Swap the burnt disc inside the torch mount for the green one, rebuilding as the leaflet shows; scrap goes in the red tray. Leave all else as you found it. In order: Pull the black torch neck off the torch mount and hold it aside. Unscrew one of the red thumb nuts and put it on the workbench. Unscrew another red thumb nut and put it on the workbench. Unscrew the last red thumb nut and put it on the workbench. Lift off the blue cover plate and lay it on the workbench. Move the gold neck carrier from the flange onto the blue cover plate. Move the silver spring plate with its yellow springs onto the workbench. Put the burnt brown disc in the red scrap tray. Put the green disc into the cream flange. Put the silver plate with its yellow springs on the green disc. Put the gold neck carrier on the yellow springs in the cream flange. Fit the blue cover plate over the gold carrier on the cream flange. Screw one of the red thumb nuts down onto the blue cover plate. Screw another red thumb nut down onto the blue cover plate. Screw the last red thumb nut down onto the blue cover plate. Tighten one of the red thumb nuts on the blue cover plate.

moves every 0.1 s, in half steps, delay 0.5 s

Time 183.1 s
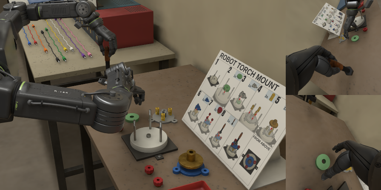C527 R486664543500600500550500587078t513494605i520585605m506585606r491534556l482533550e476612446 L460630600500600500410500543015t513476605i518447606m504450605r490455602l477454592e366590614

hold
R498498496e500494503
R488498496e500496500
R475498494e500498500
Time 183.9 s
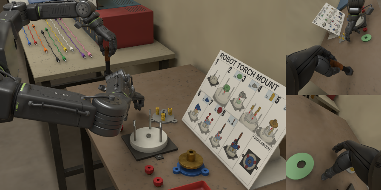C527 R486669544500600500550500587078t513494605i520585605m506585606r491534556l482533550e474615448 L460629600500600500410500543015t513476605i518447606m504450605r490455602l477454592e366590614

R444500489
R463500493
hold
R492500497
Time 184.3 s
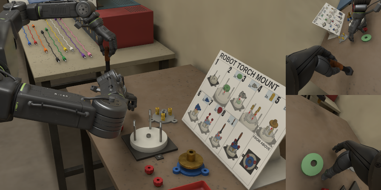C527 R478669542500600500550499586078t513494605i520585605m506585606r491534556l482533550e474616447 L460630600500600500410500543015t512476605i518448606m503450605r490455602l477454592e366589614

Lt503486496m500501500
hold
hold
R497504498t500504500i499495500m500496500
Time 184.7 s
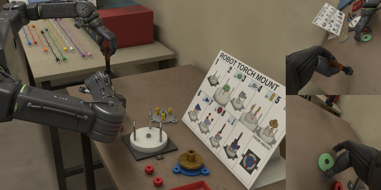C527 R469669541500600501551499586078t513494605i520585605m506585606r491534556l482533550e473619446 L460629600500600500410500543015t511476605i518448606m503450605r490455602l477454592e366589614

R497510498
R497514498t500504500i500496500m500496500
R498514496t500504500i500496500m500495500
R498514496t500504500i500496500e499500504
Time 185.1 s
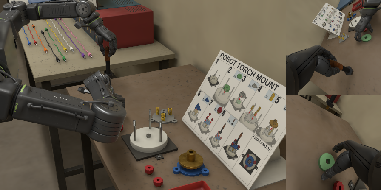C527 R468670541500600500551500586078t513494605i520585605m506585606r491534556l482533550e473619446 L460629600500600500410500543015t512476605i518448606m503450606r490455602l477454592e366589614

R498514496t500504500i500496500m500495500e499500504
R497510498t500503500i500496500m500495500e499500504
R497504498500498500500t500503500i500496500m500495500e499502504
Rt500503500i500496500m500495500
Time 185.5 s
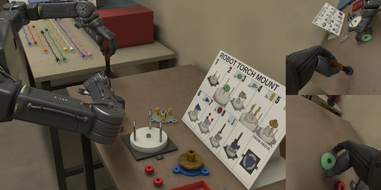C527 R468671541500600500550500586069t513498605i520579606m505580605r491534556l482533550e473620446 L460629600500600500410500543015t512476605i518448606m503450606r490455602l477454592e366589614

Rt500503500i500496500m500495500
R500498497t500503500i500496500m500495500
Rt500504500i500496500m500495500
Rt499499500i500501500m500499500
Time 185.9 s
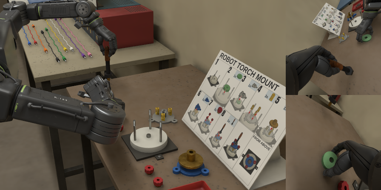C527 R468674540500600500550500586058t513503605i520574606m505574605r491534556l482533550e472620446 L460629600500600500410500543015t512476605i518448606m503450606r490455602l477454592e366589614

Rt500508500i500497500m500497499r500500499
Rt501517499i499493499m500493498r500500497l501500498
Rt501523498i499490499m500490498
Rl501500498
Rt501522497i499489499m500488498r500500498l501500498
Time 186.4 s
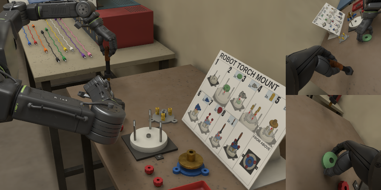C527 R468674540500600500550500587051t513505605i520569606m505569606r491534556l482533550e472620446 L460629600500600500410500543015t512476605i518448606m503450606r490455602l477454592e366590614

Rr500500498
Rr500500498l500500498
hold
Rr500500498l500500498
R500494497
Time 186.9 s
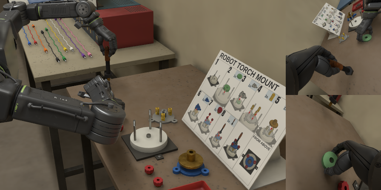C527 R468674540500600500550500587049t513507605i520569605m505569605r491534553l483533548e472620446 L460629600500600500410500543015t512476605i518448606m503450606r490455602l477454592e366590614

R500488497
R500480497r500501498l500501499
R498472496 Lt504486496m501502499
R504460491
R511448481500502500500
R526444467500504500500
R536442454500504500500
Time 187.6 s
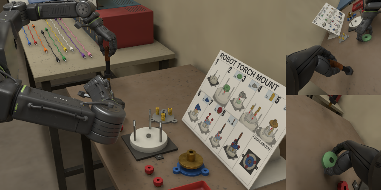C527 R468673540500600500550500587048t513507605i520568605m505568605r492534549l482533544e473620446 L460629600500600500410500543015t512476605i518448606m503450606r490455602l477454592e366590614

R550438442500506500500
R557432433500506500500
R561428428499506502500e511446428 Lt501485496
R563428425499506502500
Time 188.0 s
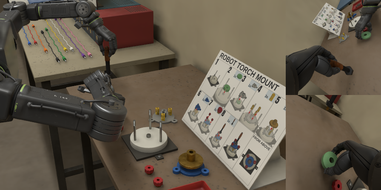C527 R469667539500600500550500587048t513507605i520568605m505568605r492534548l482534544e474617444 L460630600500600500410500543015t514476605i518448606m503450605r490455602l477454592e366590614

R563430425498508499500
R564436426498508499500
R564450426500508500500
R563466427500506500500
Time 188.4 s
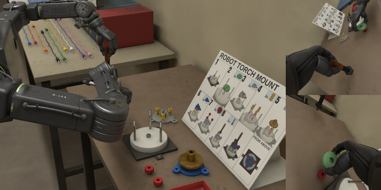C527 R477656530500600501553500585048t513507605i520568605m505568605r492534548l482534544e476610435 L460630600500600500410500543015t514476605i518448606m503450605r490455602l477454592e366590614

R558488431500506500500
R549504440
R535530456500504500500
R520550473e492516484
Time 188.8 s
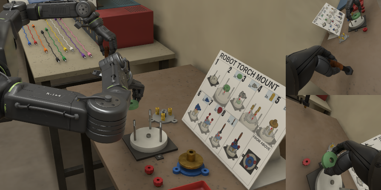C527 R488644517500600500557500582048t513507605i520568605m505568605r492534548l482534544e477602422 L460630600500600500410500543015t513476605i518448606m503450605r490455602l477454592e366589614

R508562486
R502566494
R498566496
R497564498
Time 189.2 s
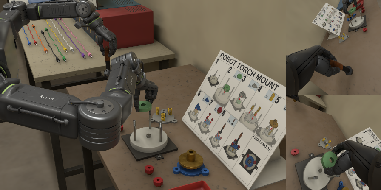C527 R499641505500600500559500580048t513507605i520568605m505568605r492534548l482534544e474600411 L460629600500600500410500543015t513476605i518448606m503450605r490455602l477454592e366589614

R497556498500500500500
R498544499
R498526499
hold
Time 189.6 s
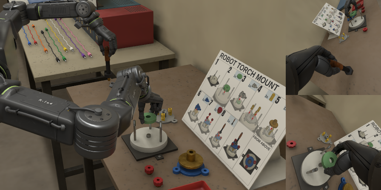C527 R502651502500600500560500580048t513507605i520568605m505568605r492534548l482534544e473604409 L460629600500600500410500543015t513476605i518448606m503450605r490455602l477454592e366589614

R498502496
hold
hold
hold
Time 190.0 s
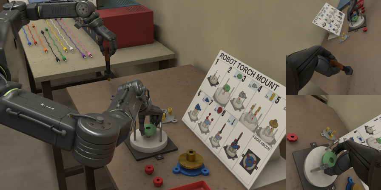C527 R502661502500600500560500580048t513507605i520568605m505568605r492534548l482534544e472609410 L460629600500600500410500543015t513476605i518448606m503450605r490455602l477454592e366589614

R498500499
R500502500500500503500
R500504500
R500504497t502522497r500501499l500501499
R498506496
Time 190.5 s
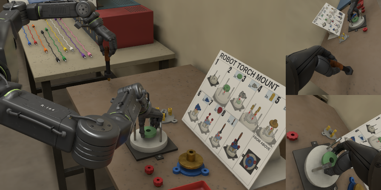C527 R502663502500600500560500580048t513507605i520568605m505568605r492534548l482534544e472610410 L460629600500600500410500543015t513476605i518448606m503450605r490455602l477454592e366589614

R497506498
R498506499 Lt500485496
R498504499
R498506499
R497504498
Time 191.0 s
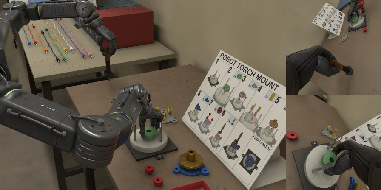C527 R502664502498600500560501580048t513507605i520568605m505568605r492535548l482534543e472610410 L460630600500600500410500543015t513476605i518448606m503450605r490455602l477454592e366589614

R498504496
R498504496 Lt503485495i500512496
R500506497
hold
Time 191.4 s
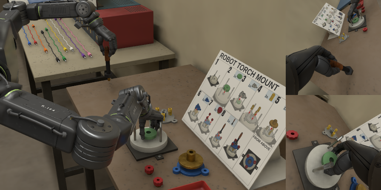C527 R502665502498600500560501580048t513507605i520568606m505568605r492535547l482535543e471611410 L460629600500600500410500543015t512476605i518448606m503450605r490455602l477454592e366589614

hold
hold
R497502498t501516498i500492499m499492498r500501500
Rt500506500i500497500m500497500r500501500
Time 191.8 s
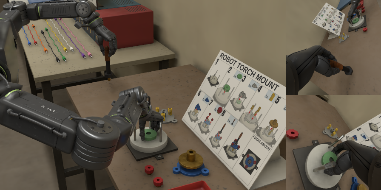C527 R502666502498600500560501580048t513507605i520568606m505568605r492535547l482535543e471611410 L460630600500600500410500543015t511476605i518448606m503450605r490455602l477454592e366589614

Rt500499500i500501500m500501500r500499500 Lt504486496i498512496
Rt500499500i500501500m500502500r500499500
R500500497t500499500i500502500m500502500
R500496497t500498500i500502500m500503500
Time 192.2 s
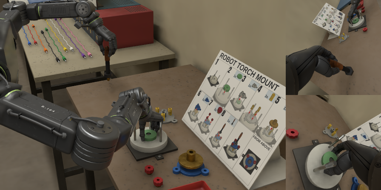C527 R502666502499600500560501580048t514507605i520568606m505568605r492535547l482535543e471612410 L460629600500600500410500543015t512476604i519448606m503450605r490455602l477454592e366589614

R500482497t500494500i500507500m500508500r500500501l500500501
R498462499t500492500i500510500m500512500r500498502l500499503
R497440498t499495500i500507500m500508500r500499505l500499505e506470495
R497424498t499499500m500503500e508462496
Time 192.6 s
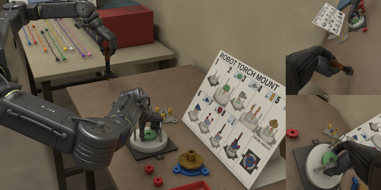C527 R502667502499600500560501580052t513505605i520570606m505569605r492535547l482535543e471612410 L460630600500600500410500543015t513476604i519447606m503450605r490455602l477454592e366589614

R498418496r500500503l500500502e508458496
R500418500r500500502l500500501e509458502
R505422511500504500500l500500501
R509430529498510499500r500500503l501499502
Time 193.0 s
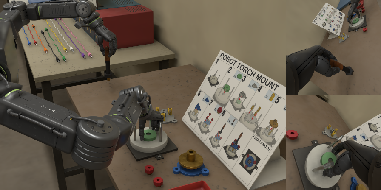C527 R502664502498600500560501580065t513500605i520577606m505578605r492534548l482534544e472611410 L460630600500600500410500543015t513476604i518447606m504450605r490455602l477454592e366589614

R521452560495520496500l501499502
R532478588493530492500
R538502607493536492500
R541518612492538491500
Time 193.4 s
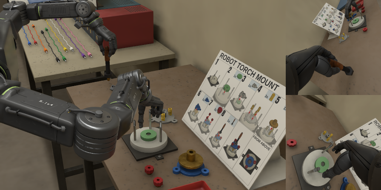C527 R502650502499600500560501580069t512498605i520580606m505581605r492534553l481534548e473603409 L460629600500600500410500543015t513476604i518447606m504450605r490455602l477454592e366589614

R538534610493536492500e500508649
R536548603494536491500e487514647
R533556596494532491500e473520641
R530562587494530491500e461526638
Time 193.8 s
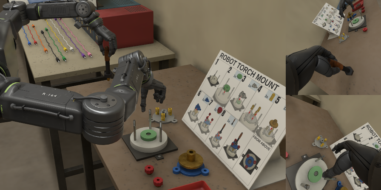C527 R506641511500600498568502573069t512498605i520580606m505581605r492534555l482533550e477599420 L460629599500600500410500543015t513476604i518447606m504450605r490455602l477454592e366589614

R523558569496524492500e458524618
R516556549498518493500
R510550527499510494500
R505544511
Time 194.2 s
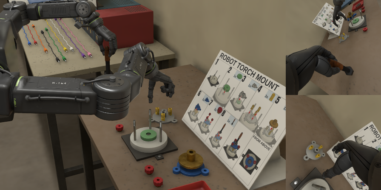C527 R513646531502600492583503556069t512498605i520580606m505581605r492534556l482533550e478600446 L460630600500600500410500543015t513476604i518447606m504450605r490455602l477454592e366589614

R500530500
hold
hold
hold
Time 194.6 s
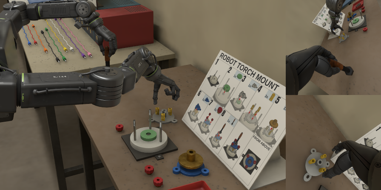C527 R518657544503599488591502542069t512498605i520580606m505581605r492534556l482533550e471604467 L460630600500600500410500543015t513476604i518447606m504450605r490455602l477454592e366589614

hold
R500504497
R500508497
R498512496501500498500
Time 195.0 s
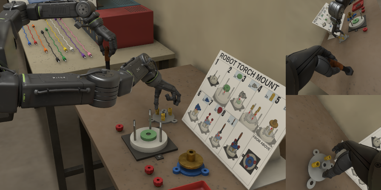C527 R519663546505599488592501540069t512498605i520580606m505581605r492534556l482533550e469607471 L460629600500600500410500543015t513476604i518447606m504450605r490455602l477454592e366589614

R497514498
R497516498
R497518498
R497518498
R498518496
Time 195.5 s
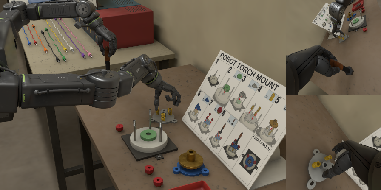C527 R519664546505599488592501540069t512498605i520580606m505581605r492534556l482533550e468608471 L460629600500600500410500543015t513476604i518447606m504450605r490455602l477454592e366589614

R500518497
R500516497
R498512496
R498504496
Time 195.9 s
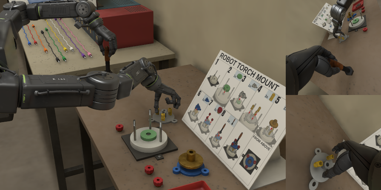C527 R519667546505599488592500540069t512498605i520580606m505581605r492534556l482533550e468609471 L460629600500600500410500543015t513476604i518447606m504450605r490455602l477454592e366589614

hold
hold
hold
hold
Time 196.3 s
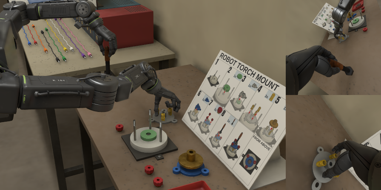C527 R519670546505599488592500540069t512498605i520580606m505581605r492534556l482533550e467611472 L460629600500600500410500543015t513476604i518447606m504450605r490455602l477454592e366589614

Rt500503500i500496500m500495500
R496498495
Rt500503500i500496500m500495500
Rt500503500i500496500m500495500
Rt500503500i500496500m500495500
Rt500503500i500496500m500495500
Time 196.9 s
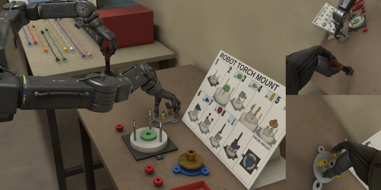C527 R519671546505599488592500540069t512499605i520580606m505580605r492534556l482533550e467612472 L460629600500600500410500543015t513476604i518447606m504450605r490455602l477454592e366589614

Rt500503500i500496500m500495500
Rt500503500i500496500m500495500
Rt500503500i500496500m500495500
Rt500503500i500496500m500495500
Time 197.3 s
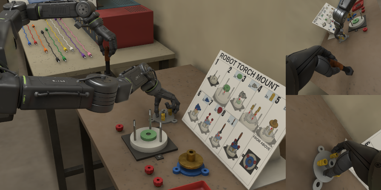C527 R519671546506599488592500540058t513503605i520574606m505573605r492534556l482533550e467612472 L460629600500600500410500543015t513476604i518447606m504450605r490455602l477454592e366589614

Rt500503500i500495500m500495500
Rt500503500i500495500m501500500
Rt500503500i500494500m500501500
Rt500504500i500499500
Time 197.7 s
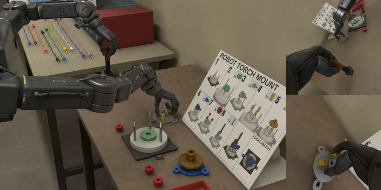C527 R519671546505599488592500540049t513506605i520569606m505567605r492534556l482533550e467612472 L460629600500600500410500543015t513476604i518447606m504450605r490455602l477454592e366589614

Ri499498499m500497499
Rt501509499i499495499m500494499r500500498l500501498
Rt501515498i499492498m500491498l500500498
Rt501516497i499492498r500500497l501500498
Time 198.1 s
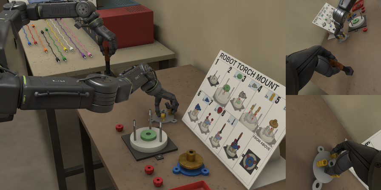C527 R519671546505599488592500540042t513509605i520564606m505564605r492534556l482533550e467612472 L460630600500600500410500543015t513476604i518447606m504450605r490455602l477454592e366589614

Rt501518497i499490498m500491498l501500498
Rr500500498
Ri499491499m500490498r500500498l500500498
Rr500500498l500500498
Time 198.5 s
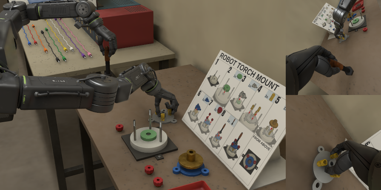C527 R519671546505599488592500540039t513511605i520562605m505563605r492534554l482533549e467612472 L460629600500600500410500543015t513476604i518447606m504450605r490455602l477454592e366589614

Rr500500498
Rr499500498l500500498
Rr499501498l500501498
hold
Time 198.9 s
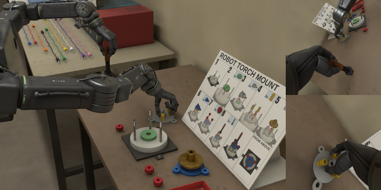C527 R519671546505599488592500540037t513511605i520561605m505562605r492533552l483533546e467612472 L460629600500600500410500543015t513476604i518447606m504450605r490455602l477454592e366589614

Rr500501499
hold
Lt501486496i499513495
hold
R498494496
R498488496
R498482496
R498476496
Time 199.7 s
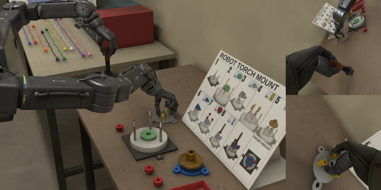C527 R519671546506599488592500540037t513511605i521560605m505562606r492534548l482534543e467612472 L460630600500600500410500543015t513476604i518447606m504450605r490455602l477454592e366589614

R495466494
R494450488
R491438476e525466466
R487434463 Lt503486496i498513496
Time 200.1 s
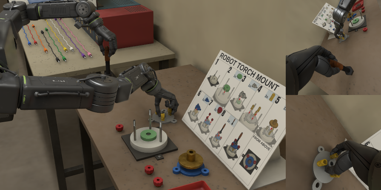C527 R519671546506599488592500540037t513511605i521560605m505562606r492534548l482534543e467611472 L460630600500600500410500543015t512476604i519448606m504450605r490455602l477454592e366589614

R486434455
R483434453e526458447
R481436451e524442451
R481436451e521424451
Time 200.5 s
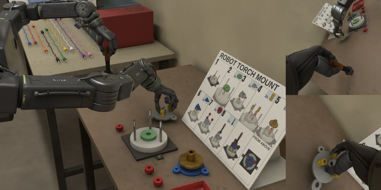C527 R519666545506599488592499540037t513511605i521560605m505562606r492534548l482534543e469609470 L460630600500600500410500543015t512476604i519448606m504450605r490455602l477454592e366589614

R480436446e517416453 Le503500500
R479436440e511410448
R477438433499502502500m501491497r500501499l500501500e506410445 Le503496500
R474450424e499414440
